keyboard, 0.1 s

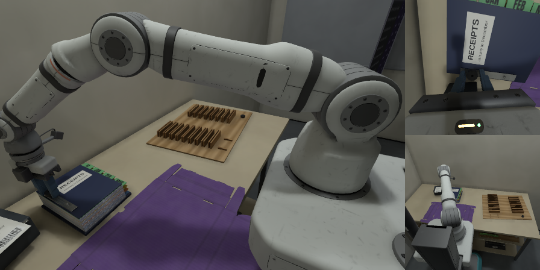R -461 447 453, 0 100 0, 96 0 -27, 33. Base. Camera 535, -1 51 86, 100 3 0

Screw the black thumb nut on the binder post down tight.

> q11
